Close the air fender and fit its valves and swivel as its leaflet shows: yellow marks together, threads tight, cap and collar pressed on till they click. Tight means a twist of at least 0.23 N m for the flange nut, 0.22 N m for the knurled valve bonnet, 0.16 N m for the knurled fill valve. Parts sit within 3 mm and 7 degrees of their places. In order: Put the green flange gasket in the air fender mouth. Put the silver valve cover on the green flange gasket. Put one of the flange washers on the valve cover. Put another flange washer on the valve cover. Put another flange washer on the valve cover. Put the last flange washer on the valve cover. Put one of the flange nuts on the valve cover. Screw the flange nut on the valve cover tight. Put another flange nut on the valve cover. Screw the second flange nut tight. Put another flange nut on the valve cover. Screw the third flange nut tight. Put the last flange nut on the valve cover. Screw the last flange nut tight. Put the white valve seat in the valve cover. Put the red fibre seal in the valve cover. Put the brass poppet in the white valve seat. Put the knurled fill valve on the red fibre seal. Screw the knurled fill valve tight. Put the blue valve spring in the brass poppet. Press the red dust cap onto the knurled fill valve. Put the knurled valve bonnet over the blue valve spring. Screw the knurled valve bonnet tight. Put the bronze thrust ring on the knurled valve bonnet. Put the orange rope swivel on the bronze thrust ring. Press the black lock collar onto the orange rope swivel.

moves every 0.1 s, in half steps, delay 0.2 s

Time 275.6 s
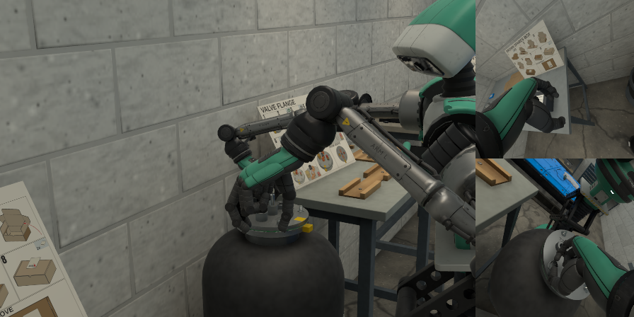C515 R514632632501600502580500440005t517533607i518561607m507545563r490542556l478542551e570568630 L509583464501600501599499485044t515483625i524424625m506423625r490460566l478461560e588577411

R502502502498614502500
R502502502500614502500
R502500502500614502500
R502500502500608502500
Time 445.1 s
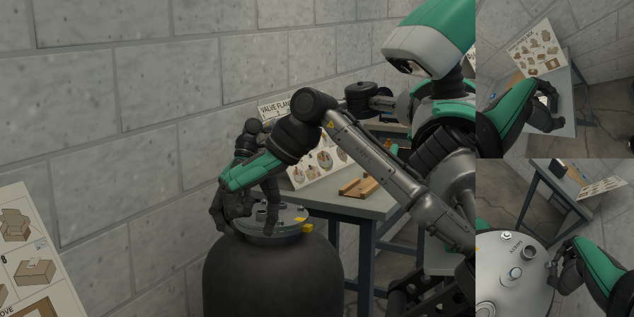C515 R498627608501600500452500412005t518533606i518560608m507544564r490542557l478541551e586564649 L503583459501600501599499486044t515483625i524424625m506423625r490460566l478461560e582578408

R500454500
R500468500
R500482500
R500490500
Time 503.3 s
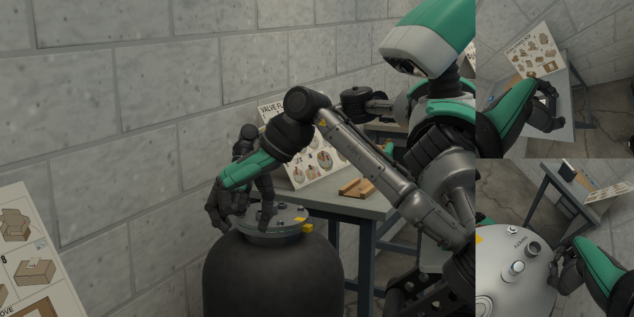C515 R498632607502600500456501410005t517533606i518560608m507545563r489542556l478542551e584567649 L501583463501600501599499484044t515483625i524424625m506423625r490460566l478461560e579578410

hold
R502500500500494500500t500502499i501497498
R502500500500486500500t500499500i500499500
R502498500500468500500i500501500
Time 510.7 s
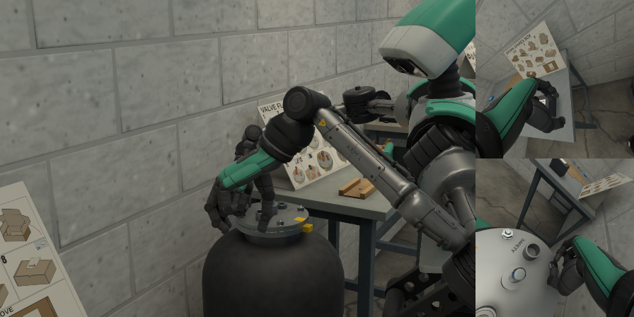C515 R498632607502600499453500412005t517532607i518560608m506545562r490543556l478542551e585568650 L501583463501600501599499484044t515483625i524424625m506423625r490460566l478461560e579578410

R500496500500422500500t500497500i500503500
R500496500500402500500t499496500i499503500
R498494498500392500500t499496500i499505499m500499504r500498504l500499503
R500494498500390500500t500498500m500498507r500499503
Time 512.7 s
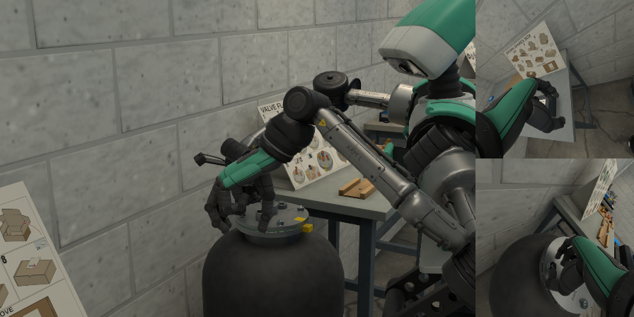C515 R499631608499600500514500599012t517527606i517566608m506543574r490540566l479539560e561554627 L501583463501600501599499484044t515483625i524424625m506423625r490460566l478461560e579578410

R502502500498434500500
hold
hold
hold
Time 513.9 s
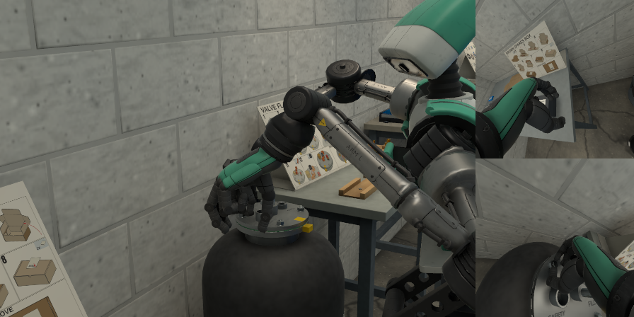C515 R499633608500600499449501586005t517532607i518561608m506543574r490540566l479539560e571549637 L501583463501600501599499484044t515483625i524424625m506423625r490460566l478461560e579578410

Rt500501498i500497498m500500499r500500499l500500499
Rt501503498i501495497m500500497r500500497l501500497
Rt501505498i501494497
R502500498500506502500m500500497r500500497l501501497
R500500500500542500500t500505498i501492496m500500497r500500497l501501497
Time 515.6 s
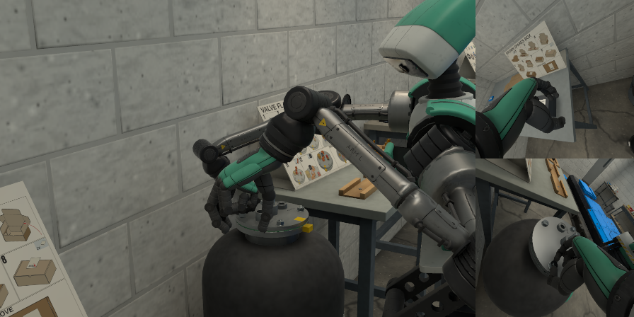C515 R499633607499600501595501531005t517533606i518560608m506544563r490541557l478541551e554567614 L501583463501600501599499484044t515483625i524424625m506423625r490460566l478461560e579578410

R498502502500606500500
R500502502500606500500
R500502502502608500500
R499502504502608502500e561496604
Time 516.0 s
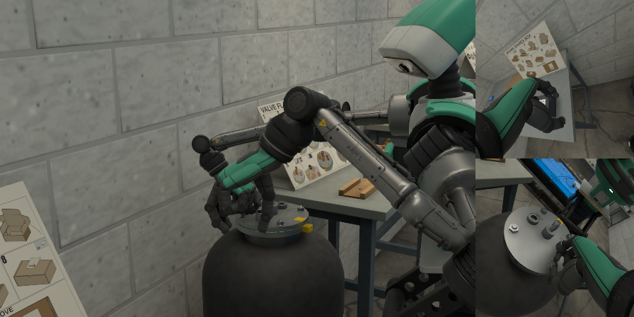C515 R499633607500600502590500456005t517532606i518560609m506545562r490542556l478541551e554571615 L501583463501600501599499484044t515483625i524424625m506423625r490460566l478461560e579578410

R499502504500608502500
R499502504500608502500
R499502504500608502500
R501502504500608502500
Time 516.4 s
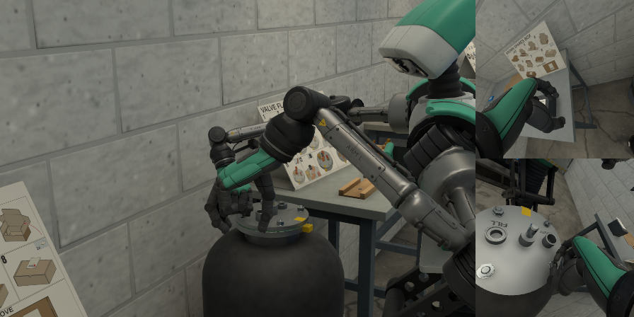C515 R498633607501600502535502406005t517532607i518560608m506545562r490542556l478541551e566571633 L501583463501600501599499484044t515483625i524424625m506423625r490460566l478461560e579578410

R502502502498600502500
R502500502498566502500
hold
hold
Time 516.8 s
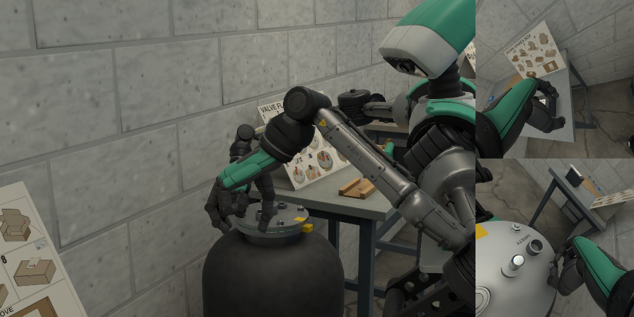C515 R498633607502600501462502407005t517532607i518560608m506545562r490542556l478541551e583569648 L501583463501600501599499484044t515483625i524424625m506423625r490460566l478461560e579578410

hold
R502500500500494500500t501503498i501496498
R502500500500486500500t499500500i500499500
R502500500500468500500t500499500i500501500
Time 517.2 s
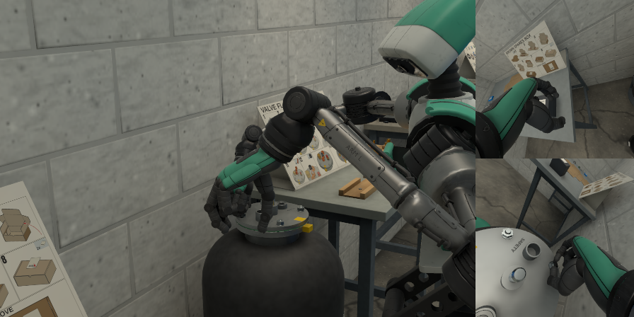C515 R498633607502600500452501412005t517532607i518560608m506545562r490542556l478541551e585568650 L501583463501600501599499484044t515483625i524424625m506423625r490460566l478461560e579578410

R502498500500448500500t500498500i500502500
R500496500500424500500t500497500i500503500
R498494500500404500500t500496500i500503500
R498494498500392500500i499505499m500499505r500498503l501498502
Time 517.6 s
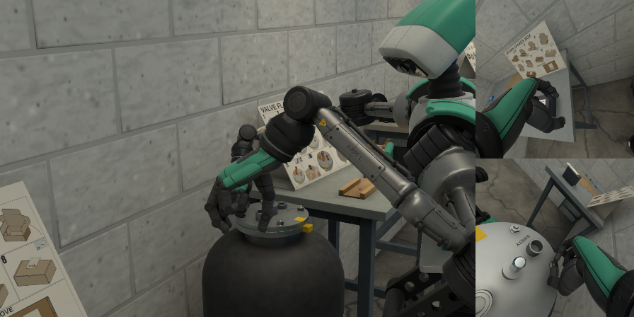C515 R498633608502600501472501404007t517531607i518561609m506545562r490542556l478541551e581570647 L501583463501600501599499484044t515483625i524424625m506423625r490460566l478461560e579578410

R500494498500390500500m500499506r500498506l500498505
R500496498500390500500m500500507r500500505l501498505
R502498498502390500500m500500506r500500503l500499503
R502498498502390498500m500500505r500500502l500500502
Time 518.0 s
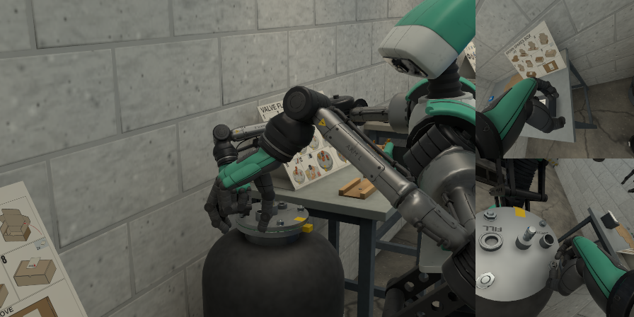C515 R498632608500600501543501410012t517528606i517566608m506544566r490540559l479540553e565571632 L501583463501600501599499484044t515483625i524424625m506423625r490460566l478461560e579578410

R502496500502390498500m500499504r500500502l500500502
R502500500502388500500m500500502r500500502
R502500502502388502500i500501501r500500502l501500502
R502498502504390501500m500500501r500500502e500466508
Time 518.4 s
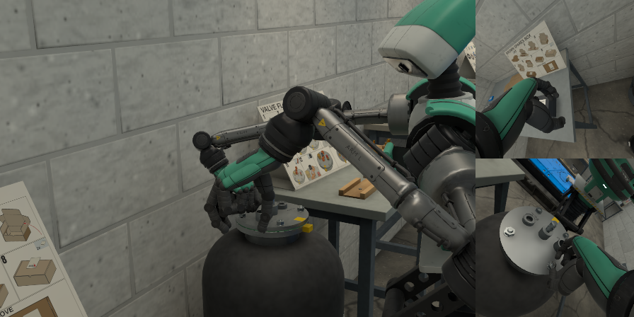C515 R498631607500600500594500466012t517527607i517566607m506544573r490541563l478539557e554570614 L501583463501600501599499484044t515483625i524424625m506423625r490460566l478461560e579578410

R502498502502390500500
R500500502502390500500r500500501l500500501
R500498502500390500500e518446534
R500498502500392500500
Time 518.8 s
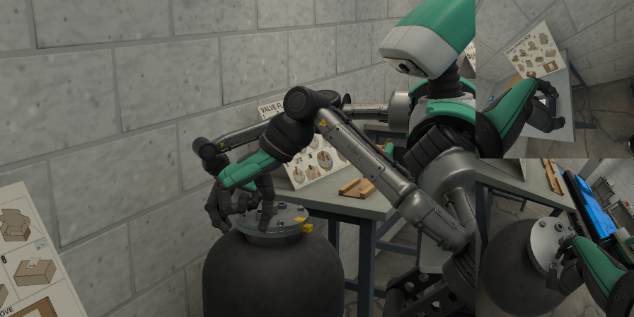C515 R499632608499600501590501543013t517527607i517567608m506544574r490541565l479539559e554564615 L501583463501600501599499484044t515483625i524424625m506423625r490460566l478461560e579578410

R502498500500392500500
R502504500500392500500
R502504500500392500500
R500506500500392500500
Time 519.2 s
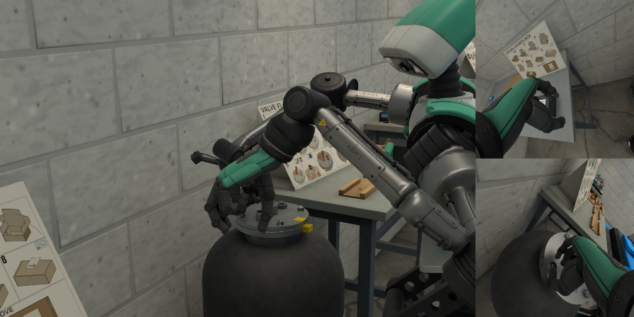C515 R499631608498600500533501594013t517527607i517567608m506543574r490541566l479539560e559554624 L501583463501600501599499484044t515483625i524424625m506423625r490460566l478461560e579578410

R500506500498398500500
R502504500498434500500
R502500500
R498498500500498502500
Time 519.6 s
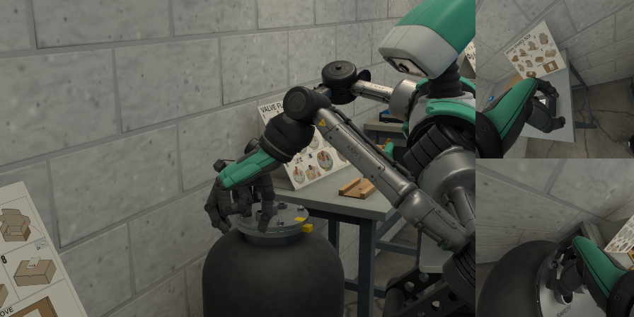C515 R499633608500600499458501591013t517527607i517567608m506543574r490541566l479539560e569548635 L501583463501600501599499484044t515483625i524424625m506423625r490460566l478461560e579578410

hold
hold
R502500500500500500500t500503500i500497500
Rt501505500i501495500
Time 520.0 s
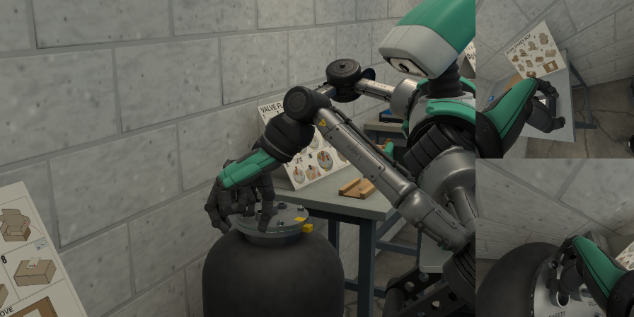C515 R499633608499600499448501586013t517527607i517567608m506543574r490541566l479539560e571548637 L501583463501600501599499484044t515483625i524424625m506423625r490460566l478461560e579578410

Ri501495500
Ri500495500
Ri500495500
Rt500501500i501495500
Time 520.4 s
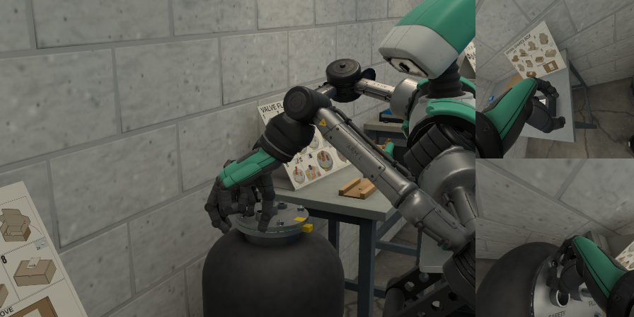C515 R499633608499600499448501586007t518531607i518563608m506543574r490541566l479539560e571548637 L501583463501600501599499484044t515483625i524424625m506423625r490460566l478461560e579578410

Ri500500499
Rt500500499i501497498m500500499
Rt500503498i500495497m500500497r500500498l500500498
Rt500504497i501493496r500500497l501500497
R500500500500506500500m500500497
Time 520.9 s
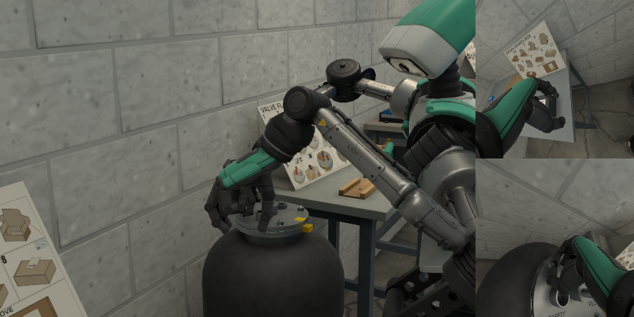C515 R499633608499600499448501586004t518533607i518561608m506544574r490541566l479539560e571548637 L501583463501600501599499484044t515483625i524424625m506423625r490460566l478461560e579578410

R500500500500538500500t500506498i501492497m500500497r500500497l501501497
R498500500500574500500m500500497r500500497
R498500498500594500500m500500497l500500498
R498502498500598500500t501506497m500500497r500500497l500500498
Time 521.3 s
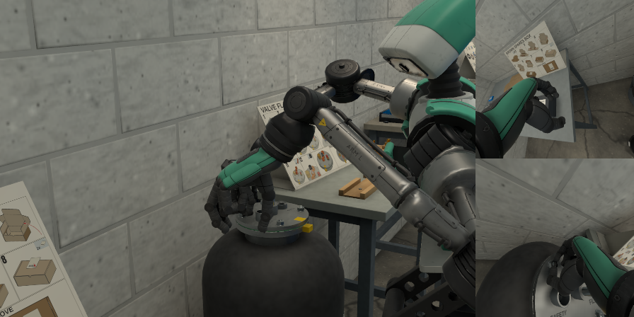C515 R499633608499600498457501590004t518532606i518560608m507544570r490541563l479539556e569549636 L501583463501600501599499484044t515483625i524424625m506423625r490460566l478461560e579578410

R498502498500598500500
R498502500502598500500m500500497r500501497l500501498
R498502500500598498500
R498502500500598500500m500500497r500501498l500501498
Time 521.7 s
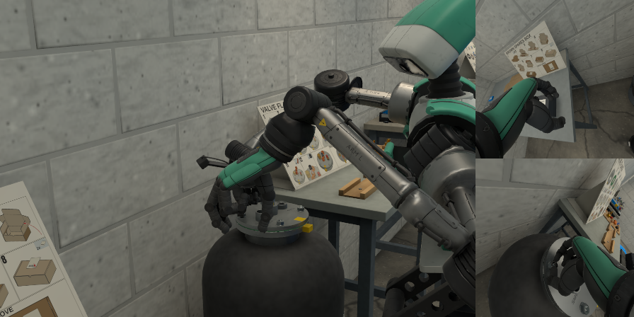C515 R499633608498600499524501597004t517532607i518560609m507544567r490541559l479540554e560555626 L501583463501600501599499484044t515483625i524424625m506423625r490460566l478461560e579578410

R498502500500598500500
R498502500500598500500
R498502500500598500500m500501499r499501499l500501499
R498502502500592500500
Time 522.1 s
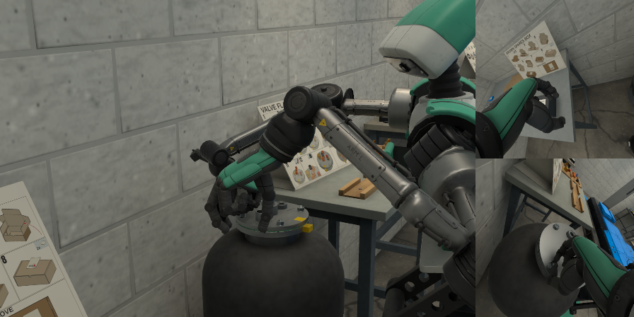C515 R499633608498600501580501559004t517532607i518560609m507544564r490542557l478541552e555563617 L501583463501600501599499484044t515483625i524424625m506423625r490460566l478461560e579578410

R498502502500560500500
hold
hold
hold
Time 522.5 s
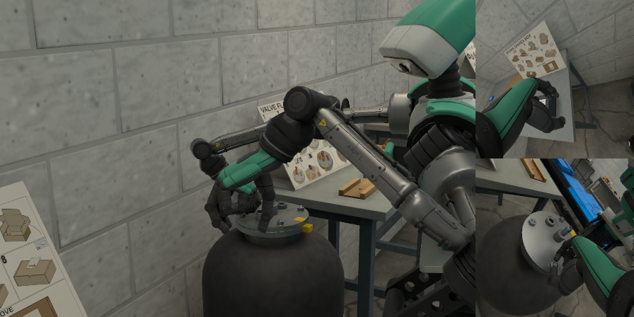C515 R499633607500600501600500504005t517532607i518560609m507545563r490542556l478542551e553569612 L501583463501600501599499484044t515483625i524424625m506423625r490460566l478461560e579578410

R500500502500496500500t501503499i501496498
R500500502500486500500t499500500i500499500
R500500502500468500500t500499500i500501500
R500498502500450500500t500498500i500502500
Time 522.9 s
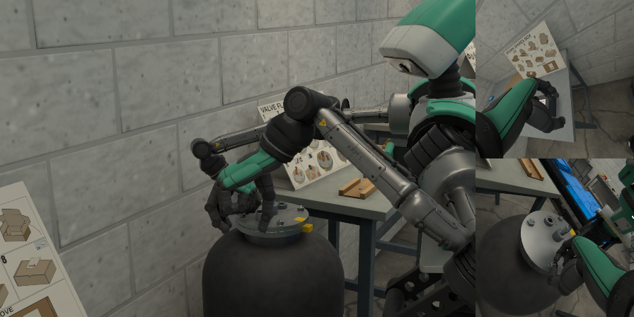C515 R499633607499600501600501504005t518532607i518560609m507545563r490542556l478542551e553569612 L501583463501600501599499484044t515483625i524424625m506423625r490460566l478461560e579578410

R500496502500426500500t500497500i499503500
R500494502500408502500t500496500i500503500e510458531
R502496500500400502500t500496500i500506499m500499504r500500503l500499503
R502496500500398500500t500498500i500504499m500498507r500499504
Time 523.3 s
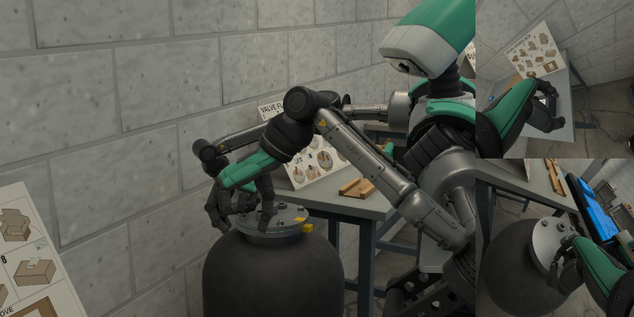C515 R498633608499600501589501545009t517530607i518562609m507545563r490542556l478542551e554566614 L501583463501600501599499484044t515483625i524424625m506423625r490460566l478461560e579578410

R502498500500398500500m500498508r501497504l501498506
R500500502500398500500m500500506r500499505l501499503
R500504502500400500500m500501505l500500503
R500506500500400500500r500500504l500500502
